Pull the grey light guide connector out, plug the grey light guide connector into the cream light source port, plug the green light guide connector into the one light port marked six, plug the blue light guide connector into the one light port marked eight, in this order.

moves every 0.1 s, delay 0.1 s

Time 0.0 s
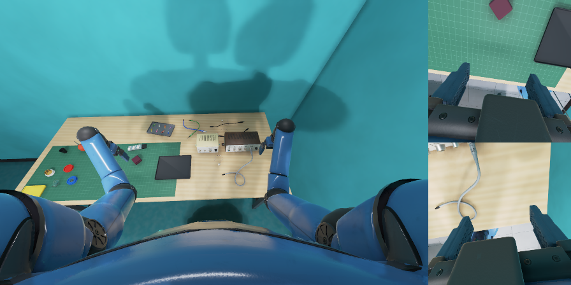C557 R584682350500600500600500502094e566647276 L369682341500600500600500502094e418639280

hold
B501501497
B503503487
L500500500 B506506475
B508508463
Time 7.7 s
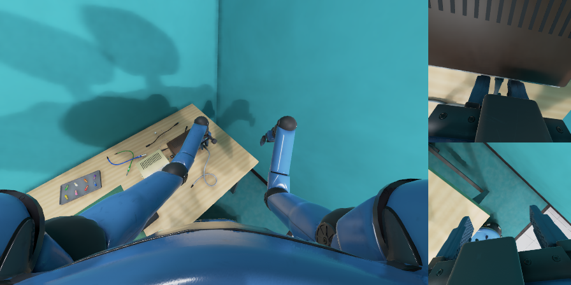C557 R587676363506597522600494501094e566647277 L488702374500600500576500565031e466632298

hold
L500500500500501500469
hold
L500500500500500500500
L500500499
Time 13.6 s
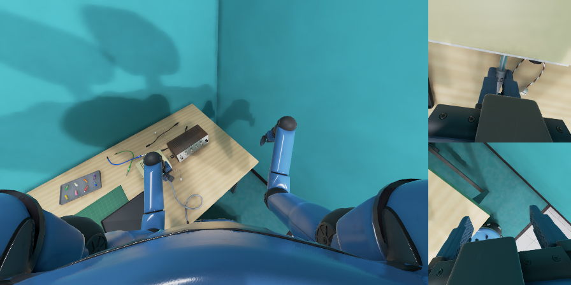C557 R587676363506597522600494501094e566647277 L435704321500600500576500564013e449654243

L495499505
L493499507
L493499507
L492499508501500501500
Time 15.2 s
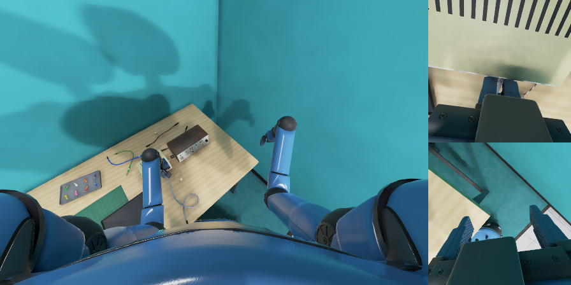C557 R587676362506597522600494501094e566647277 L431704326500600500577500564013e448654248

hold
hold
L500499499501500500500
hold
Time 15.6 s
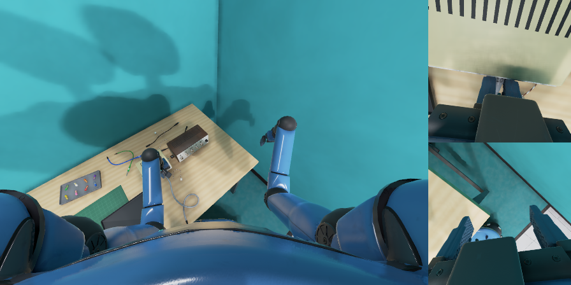C557 R587676363506597522600494501094e565647277 L431704326500600500577500564026e447654248

hold
hold
hold
hold
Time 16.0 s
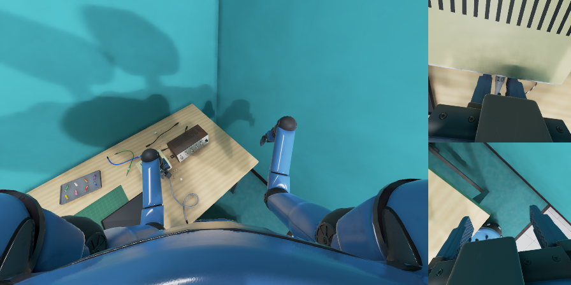C557 R587676363506597522600494501094e566647277 L431704326500600500577500564026e448654248

hold
L499500500
hold
L500500500
hold
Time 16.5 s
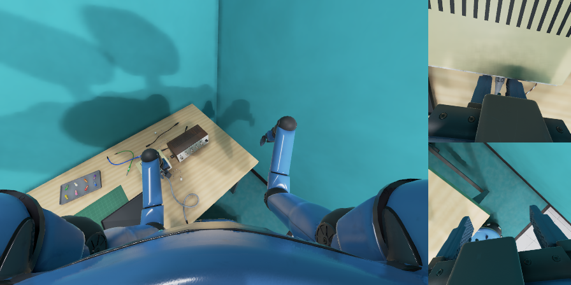C557 R587676363506597522600494501094e566647277 L431704326500600500577500564026e448654248

hold
L501490499
L502478497500500500510
L502465498502499501500
L500455499504497501500
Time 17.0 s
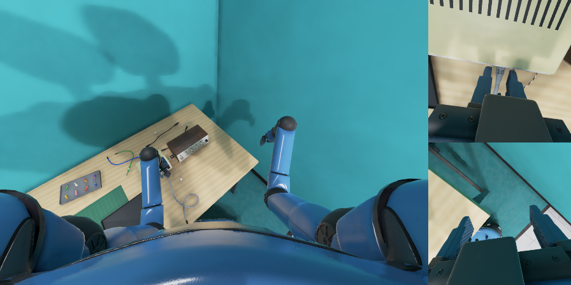C557 R587676363506597522600494501094e566647277 L432695325499600502576499565030e448654248

L490454503508489501500
L479460507510479501500
L472476508507471500500
L468492508503466498500
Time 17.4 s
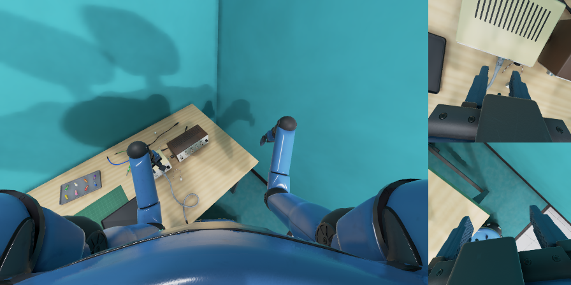C557 R587676363505597522600494501094e565647277 L424678328496599513554491583036e446654250

L466499508502465497500
L466500508501464497500
L467500507500464496500
L468499507500465496500
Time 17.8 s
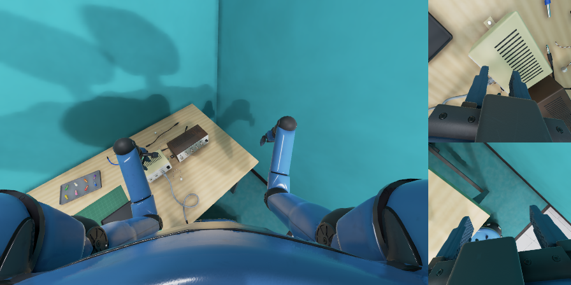C557 R587676363506597522600494501094e566647277 L411678331495599512509488599036e443653255

L468499507500465497500
L468500507500465497500
L467500506499465496500
L467499506498465496500
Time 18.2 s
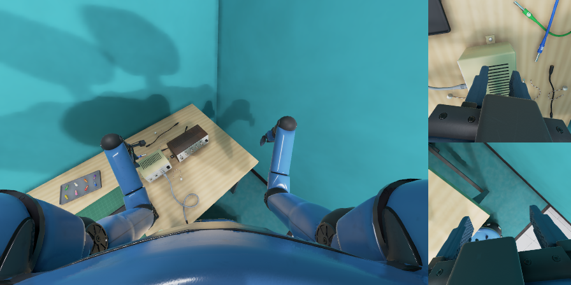C557 R587676363505597522600494501094e566647277 L394678335495600508450491586036e434649266

L468499507498465496500
L468500507497465497500
L468500506497465497500
L469500506498465497500
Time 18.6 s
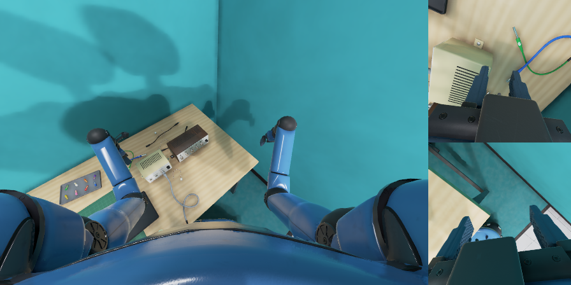C557 R587676363505597522600494501094e566647277 L380679338499600502412498547036e425644275

L469507507499465499500
L470517507499468500500
L480530504500479500500
L492539502501490501500
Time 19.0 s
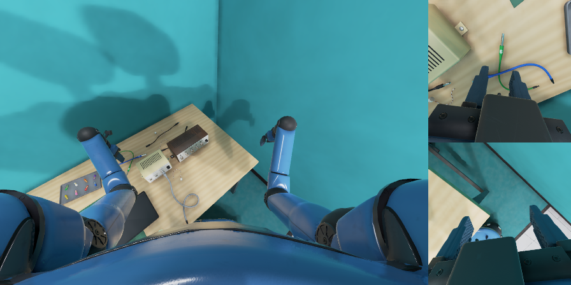C557 R587676363506597522600494501094e566647277 L369684341501600500400501506036e418640279

L499534500
L501523500
L501511500
hold
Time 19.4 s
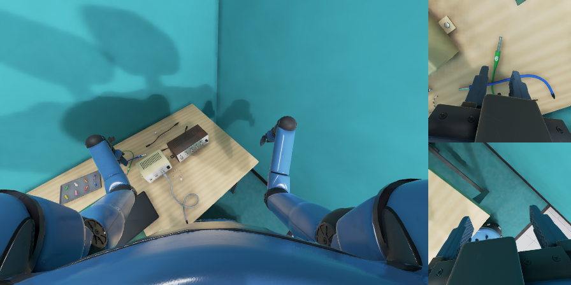C557 R587676363506597522600494501094e565647277 L368697341500600500400500501036e418640279

hold
L501507499500500500491
L502515499
L503522499
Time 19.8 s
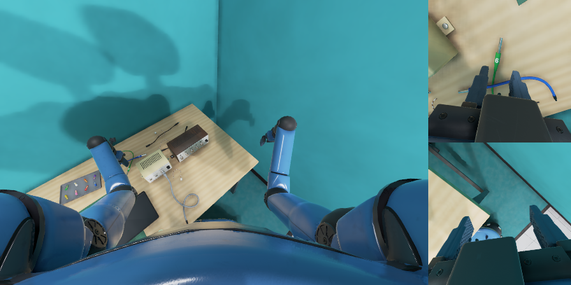C557 R587676363506597522600494501094e566647277 L368699341500600500400500501036e418640278

L504525500
L503523500500500500500
L501519500
L500513499
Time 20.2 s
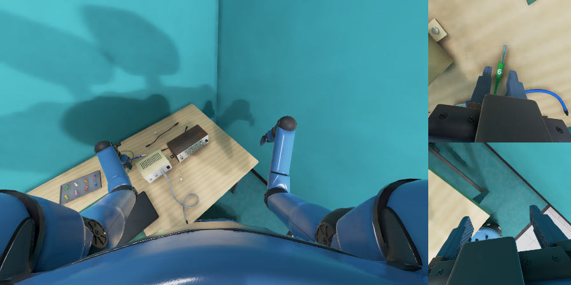C557 R587676363506597522600494501094e566647277 L369710340500600500400500501027e419640278

L500508499
L500504499
hold
hold
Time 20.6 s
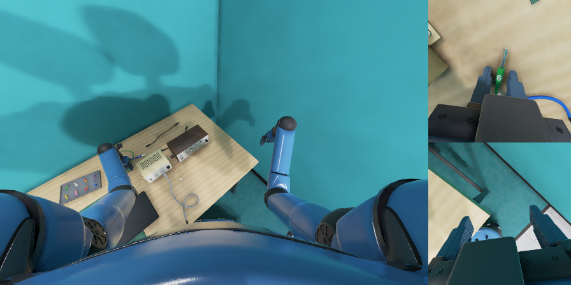C557 R587676363506597522600494501094e566647277 L369713340500600500400500501027e418640279

L500500500500500500473
hold
hold
hold
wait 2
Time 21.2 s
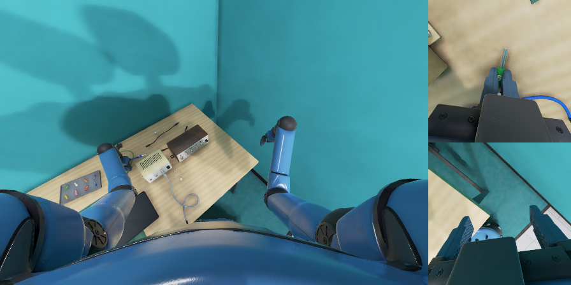C557 R587676363506597522600494501094e566647277 L369713340500600500400500501010e418640279

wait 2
L504498492
L508497483
L512495474
L516494468
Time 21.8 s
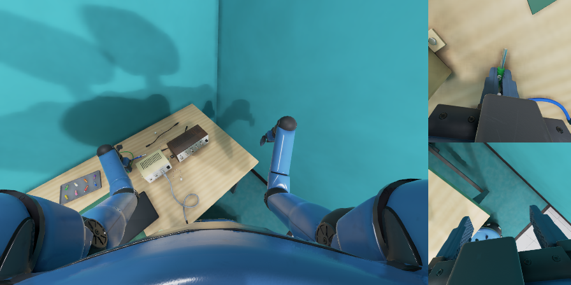C557 R587676362506597522600494501094e566647277 L371713336500600500400500501010e421642275

L518494465
L517494464
L517493465
L517491466499501500500
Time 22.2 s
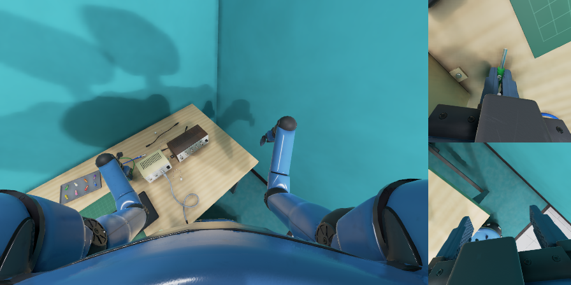C557 R587676363506597522600494501094e565647277 L378710322500600501400500501010e431650261

L516485469499502500500
L514480474500503499500
L510482482500503499500
L506486490499503500500
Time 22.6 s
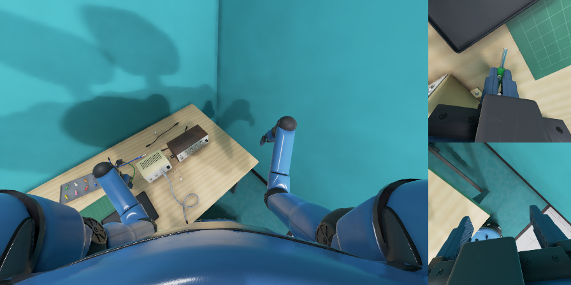C557 R587676363506597522600494501094e566647277 L385703308500600501400500504010e440653250

L503493496
L501498499
hold
hold
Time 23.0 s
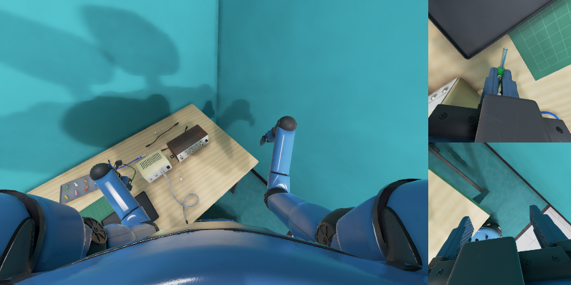C557 R587676363506597522600494501094e566647277 L387700305500600500400500507010e441654248

hold
hold
L502489501500501500500
L504477503501503500500
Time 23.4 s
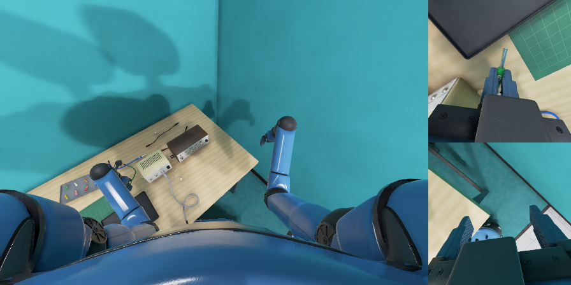C557 R587676363506597522600494501094e566647277 L387699305500600500400500507010e441654249

L506463505504505503500
L509452507507507507500
L510445510511508510500
L510442512514509513500
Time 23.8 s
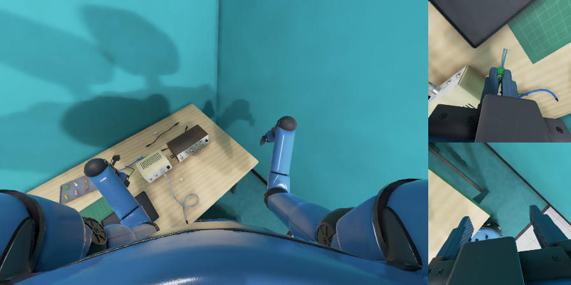C557 R587676363506597522600494501094e566647277 L389684307494600506401493514010e443654248

L513443515515511514500
L515444520514513513500
L519448528513516511500
L523455535511518510500
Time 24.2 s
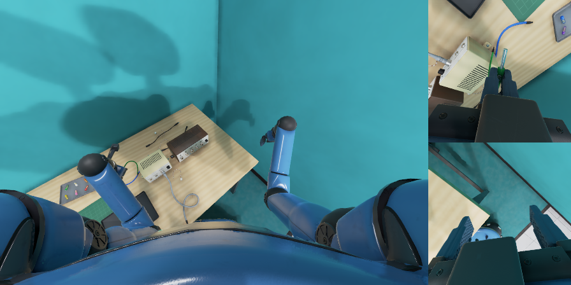C557 R587676363506597522600494501094e565647277 L395659314478593530408470526010e445654247

L528466543508521509500
L532477548504524507500
L535488549500525506500
L538496548497527506500
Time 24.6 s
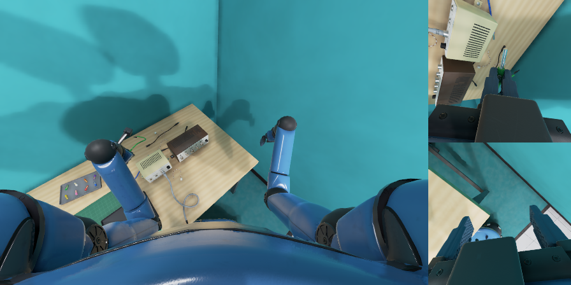C557 R587676363506597522600494501094e566647277 L409642335479585548428453552010e442652260

L544500543496529507500
L549500537496531508500
L554500530496533509500
L557500523496534510500
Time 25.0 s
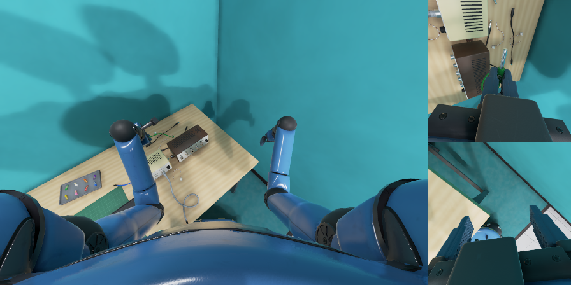C557 R587676363506597522600494501094e566647277 L427642351489586549459451577010e444650268

L560500516498534510500
L561501511499534510500
L561503508498535510500
L561506505497535510500
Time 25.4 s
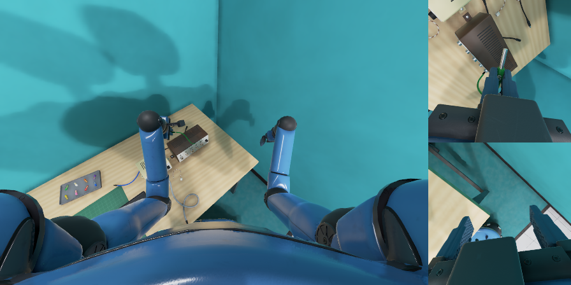C557 R587676363506597522600494501094e565647277 L456642359502588548517452586010e452647275

L559514503495534510500
L555523502493532509500
L545536501492526508500
L534548500492520507500
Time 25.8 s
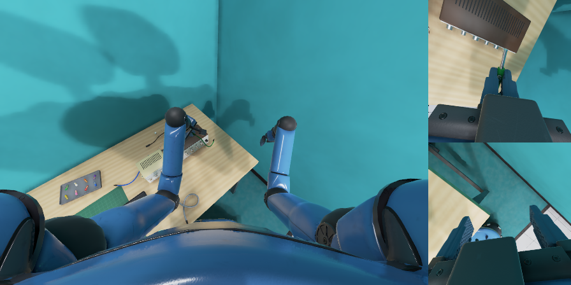C557 R587676363506597522600494501094e565647277 L481650360510592537563465569010e460645278

L519556498490512505500
L507560497487505504500
L501561496485502505500
L498558496484500505500
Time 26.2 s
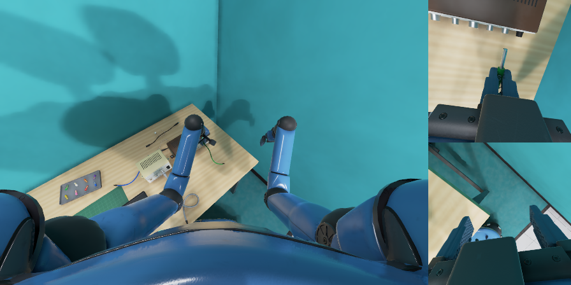C557 R587676363506597522600494501094e565647277 L489672360507597522575480563010e461646277

L498550496487500504500
L498540498490500503500
L497531500
L496523502
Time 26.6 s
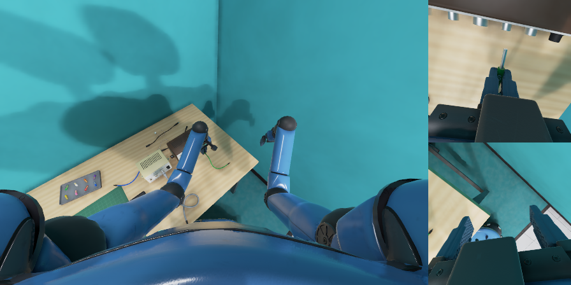C557 R587676362506597522600494501094e565647277 L488695358501600501577499564010e463643282

L495514504500500500500
L495506506
L496502504
hold
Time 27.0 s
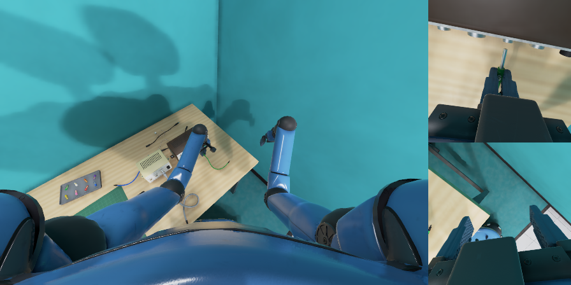C557 R587676363506597522600494501094e566647277 L486702361500600500577500564010e463642284

L500499500
hold
hold
hold
L499500502
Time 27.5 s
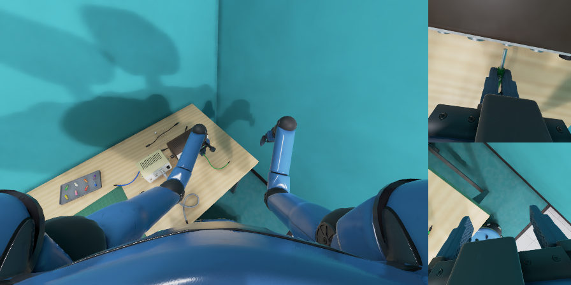C557 R587676363506597522600494501094e565647277 L486702361500600500576500564010e462642284

L498501503
L498500504
L497500503
L497500503
